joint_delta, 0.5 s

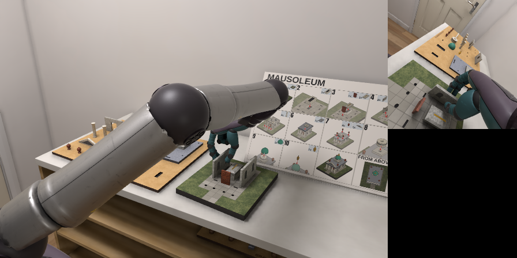R joints 46 55 47 55 2 89 -100, 589 -141 65, -1 4 -100, 3 100 4, 20, tips 15 29 124, 24 64 126, 7 64 125, -10 41 64, -22 39 57. Torso joints 520. Base. Camera -121 -458 486, 79 46 -40, 50 -86 0

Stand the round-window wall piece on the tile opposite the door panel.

R484445502517533457601501t500500500i500501500m500500500r500500501l501500503 B500500500
